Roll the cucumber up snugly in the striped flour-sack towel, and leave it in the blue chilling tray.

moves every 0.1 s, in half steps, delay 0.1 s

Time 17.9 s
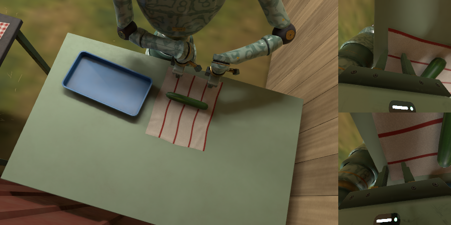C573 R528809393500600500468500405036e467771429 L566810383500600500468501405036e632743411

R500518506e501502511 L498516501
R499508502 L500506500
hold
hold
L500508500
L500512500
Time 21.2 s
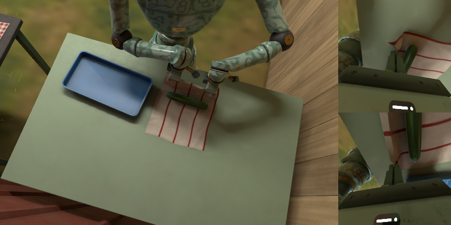C573 R521792375500600500468500405002e462761408 L559793363500600500469501405002e623735396

R473510415 L473508415
R475538415 L473538415
R477558422496500501500e544514521 L475558422496500501500
R480560440e552516528 L482562441
R486548463e545512524 L489548461
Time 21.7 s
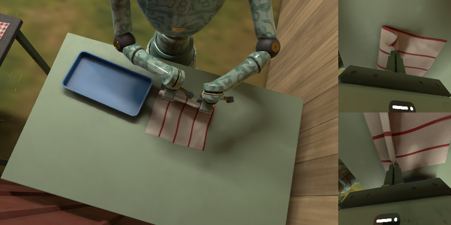C573 R515797355500600501468501405002e468760407 L553798344500600501469501405002e608737390

R493534481e534508518 L494534479
R496524493e523506515 L498524491
R498512493 L498512491
R497506491500500500522 L497504489500500500522
R497502491 L497500491
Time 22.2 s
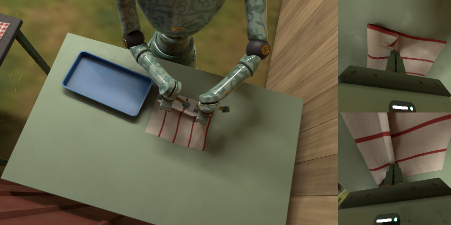C573 R513805349499600500468499405002e476762411 L551807337500600500469500405002e601739389

hold
hold
R501496502 L499496502498500499500
R500486500496500501500 L500486500496500501500
R500474500491500503512 L500474500491500503512
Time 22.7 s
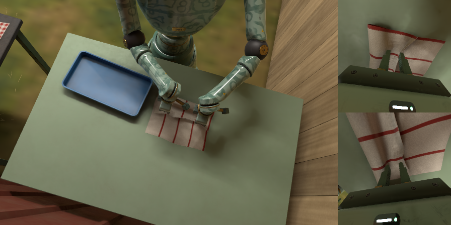C573 R513805348500600500468500405024e476761410 L550806336500600500468500405024e599739388

R505466510482500505500 L501464511483500508500
R513464527473500507528 L504464530474500509521
R523478555465498506500e484536562 L510480559466500515500
R534496575456498508506e490544591 L511498583461502520506
R532510568451498511500e495542601 L511512576456502521500
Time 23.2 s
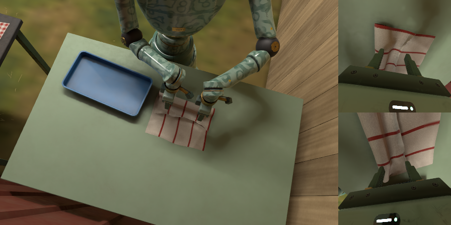C573 R515798353495598480469479407057e473766418 L551799342493598481469479407057e615741395

R523518549450498512500e496530593 L507520554455502520500
R512520524459500511500e493518565 L502520528460502515500
R503516509471500508500 L501516511470502510500
R501510502484500504500 L501510502484500506500
L500504500493500502500
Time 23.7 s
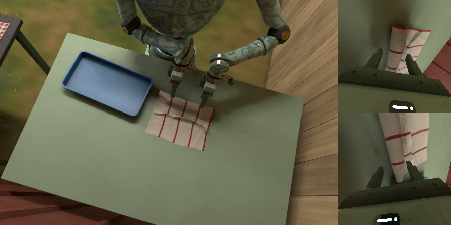C573 R520802364486581443474442423063e471773438 L553803354477582447474442422063e630749416

L500500500
hold
L499500498
L493508481
L489518467
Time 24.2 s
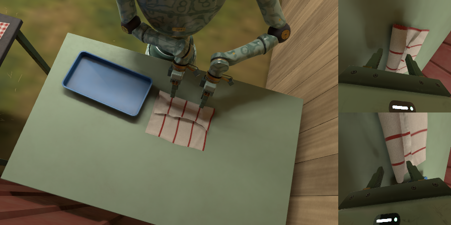C573 R520802364486581443474441423063e471773438 L553803354477581446475441423063e630749416

L488520469
L494518484500500500491
L499514498
L501514502500500500473
L499510504
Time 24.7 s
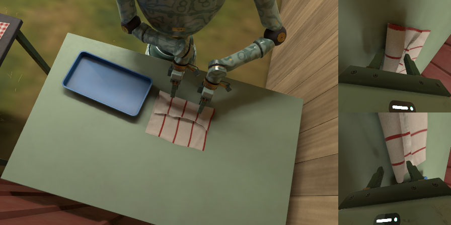C573 R520802364486581443474441423063e471773438 L551808349477581446475441423054e626750413

R498500499499500502506 L501510504505500497500
R497500497 L503510511528500491500
R497500495 L506512521555500483500
R501502502 L509514528578500475500
R504504514 L510514536594500469500
